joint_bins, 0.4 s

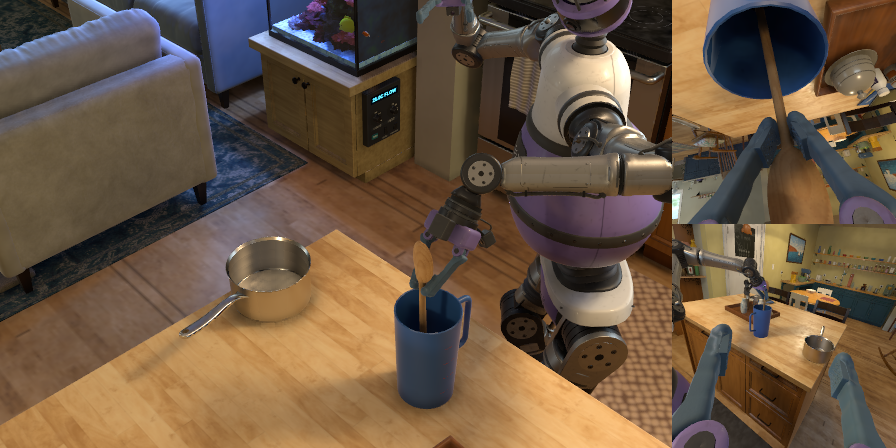R joints 49 45 -5 134 -72 60 7, 346 -127 414, 23 97 -7, 96 -24 -12, 100. L joints 26 118 -24 110 -99 64 -119, 414 634 266, 45 47 -76, -71 70 1, 9. Torso joints 288. Camera 470 1681 1203, 7 -79 -61, -100 -5 -4

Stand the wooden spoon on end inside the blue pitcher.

128 128 128 128 128 128 128 255 120 116 117 123 119 118 131 1 128
